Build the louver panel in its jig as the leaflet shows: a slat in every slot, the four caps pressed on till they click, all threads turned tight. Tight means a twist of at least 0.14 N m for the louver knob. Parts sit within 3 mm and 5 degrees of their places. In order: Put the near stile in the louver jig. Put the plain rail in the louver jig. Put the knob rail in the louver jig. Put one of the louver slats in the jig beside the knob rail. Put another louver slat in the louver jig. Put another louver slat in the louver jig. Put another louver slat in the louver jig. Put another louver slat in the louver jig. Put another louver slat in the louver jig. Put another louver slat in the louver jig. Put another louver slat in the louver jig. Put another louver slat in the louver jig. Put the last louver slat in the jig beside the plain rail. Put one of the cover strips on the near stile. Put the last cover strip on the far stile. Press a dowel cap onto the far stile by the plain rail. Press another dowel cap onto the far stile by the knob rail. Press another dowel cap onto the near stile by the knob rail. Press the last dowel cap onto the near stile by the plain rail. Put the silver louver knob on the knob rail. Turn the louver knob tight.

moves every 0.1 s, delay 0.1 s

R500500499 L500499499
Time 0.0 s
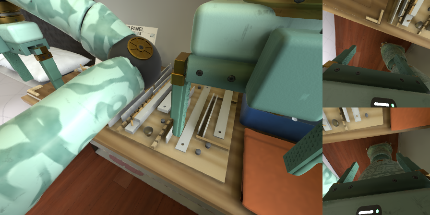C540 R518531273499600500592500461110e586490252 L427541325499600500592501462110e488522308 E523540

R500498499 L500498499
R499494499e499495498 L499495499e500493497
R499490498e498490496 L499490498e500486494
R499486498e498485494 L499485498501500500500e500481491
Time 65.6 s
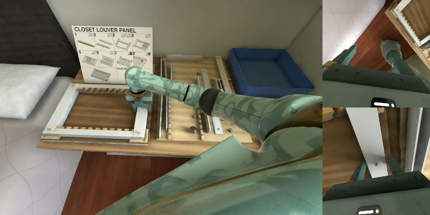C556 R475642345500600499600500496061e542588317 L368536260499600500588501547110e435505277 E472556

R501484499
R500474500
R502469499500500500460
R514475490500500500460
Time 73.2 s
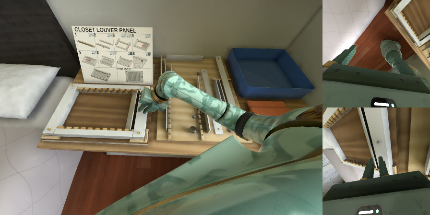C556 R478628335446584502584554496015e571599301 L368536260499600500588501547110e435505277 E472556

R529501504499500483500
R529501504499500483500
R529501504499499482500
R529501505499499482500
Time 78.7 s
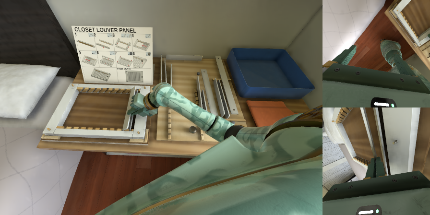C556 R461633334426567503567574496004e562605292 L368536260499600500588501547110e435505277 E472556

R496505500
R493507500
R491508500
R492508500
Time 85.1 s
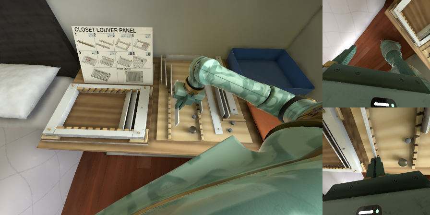C556 R513622335469595500595531496004e597582305 L368536260499600500588501547110e435505277 E472556

R443499499501501514500e463527498
R444498500501501514500e462524496
R444498499501500513500e460522494
R444498499501500513500e460520493
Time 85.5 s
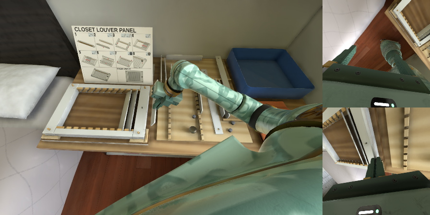C556 R489621335451587501587549496004e581593305 L368536260499600500588501547110e435505277 E472556

R443498500501501514500e460518492
R444499500501501514500e461515490
R447500499501500513500e462512489
R456509499501500511500
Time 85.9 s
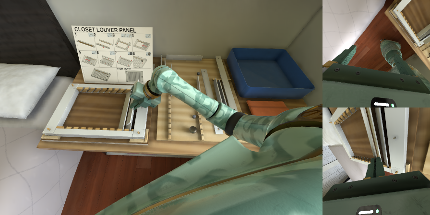C556 R464620335435576501576565496004e563600302 L368536260499600500588501547110e435505277 E472556

R466518499501501508500
R481522500501501505500
R494520500
R501513499
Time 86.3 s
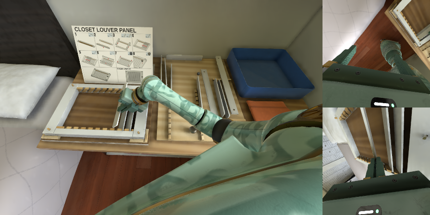C556 R451627335428569501569572497004e552604297 L368536260499600500588501547110e435505277 E472556

hold
R501501500
R500500500
R500500500
R503503499500500501500
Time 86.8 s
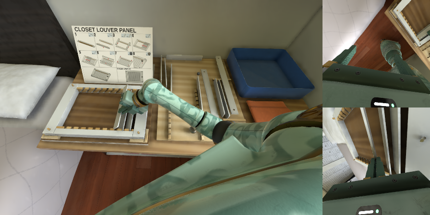C556 R452629335428569502569572497004e553604296 L368536260499600500588501547110e435505277 E472556

R505506499500500502500
R505509500500500503500
R503509500
R500508500501500501500
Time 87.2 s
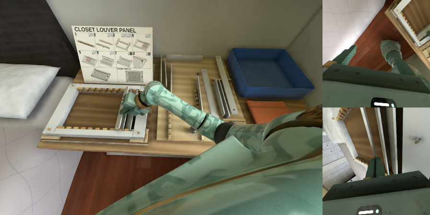C556 R453632334426567502567574496004e554605294 L368536260499600500588501547110e435505277 E472556

R496506500
R493506500500500500500
R491508500
R491507500
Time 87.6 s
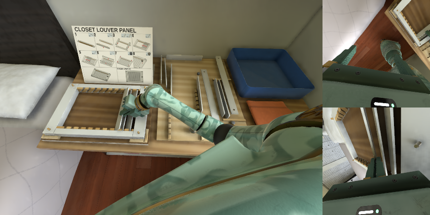C556 R451635335425566502566575496004e553605294 L368536260499600500588501547110e435505277 E472556

R493506500500500500510
R496503500500500500508
hold
hold
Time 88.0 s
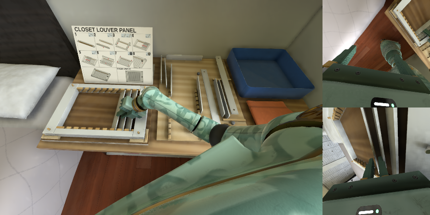C556 R448638335425566502566575496012e550605293 L368536260499600500588501547110e435505277 E472556

hold
hold
hold
R507494499
R513486499
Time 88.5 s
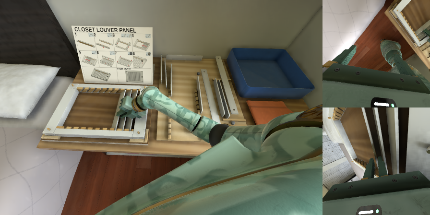C556 R448638335425566502566575496012e550605293 L368536260499600500588501547110e435505277 E472556

R517475501500500498500
R522470504500500496500
R534479508500500493500
R547492513499500489503
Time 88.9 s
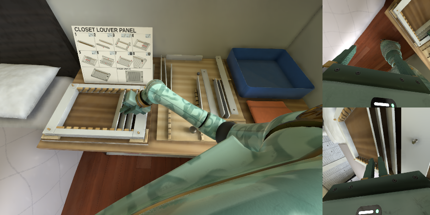C556 R456628335427568502568573496012e557604296 L368536260499600500588501547110e435505277 E472556

R553500515499500487500e531487514
R554502516499500486500e531485513
R554502515499501486500e531483513
R555502515499501486500e531481512
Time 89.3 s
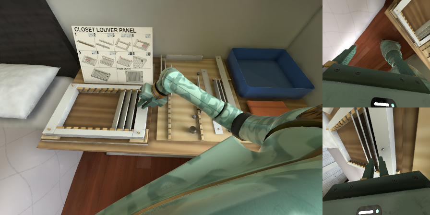C556 R477627341440580502580560496015e570599302 L368536260499600500588501547110e435505277 E472556

R556502516499500486500e530480511
R555501516499500486500e528479511
R555501515498500486500e526479509
R555502515499500486500
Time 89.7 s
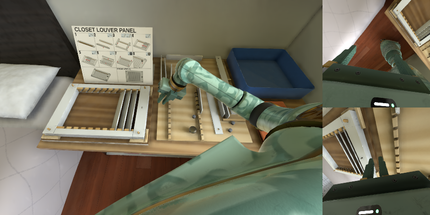C556 R501628348458591502590542494015e583590306 L368536260499600500588501547110e435505277 E472556

R556502516499500486500
R556501516499501486500
R556500516499501486500
R555501515499500486500e516482502
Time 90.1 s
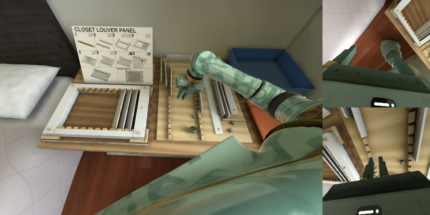C556 R524629355477597501597523493015e594581309 L368536260499600500588501547110e435505277 E472556

R552503514499500486500e512487501
R546506512499501488500e509490500
R531510508500500492500
R516513504500500495500
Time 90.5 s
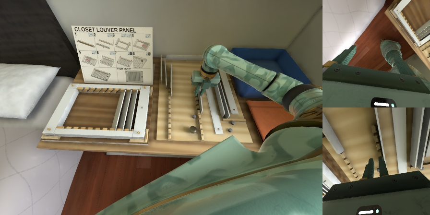C556 R547630361495600499600505492015e600574309 L368536260499600500588501547110e435505277 E472556

R506510501
hold
hold
hold
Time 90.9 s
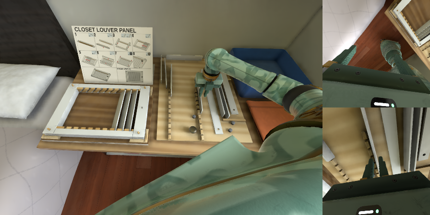C556 R551634362500600499600500492015e600575309 L368536260499600500588501547110e435505277 E472556

hold
R499506499
R498513499500499501500
R499515499
R499513500
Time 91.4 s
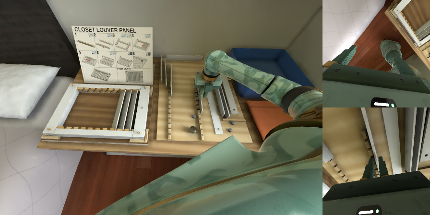C556 R551637362499600499600501493015e599576308 L368536260499600500588501547110e435505277 E472556

R499508500
hold
hold
R501499500501500500485
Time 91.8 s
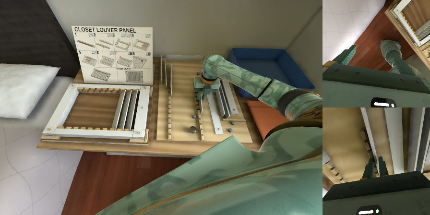C556 R550641362499600499600501493015e598578307 L368536260499600500588501547110e435505277 E472556

hold
hold
R500500499
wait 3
R500492500
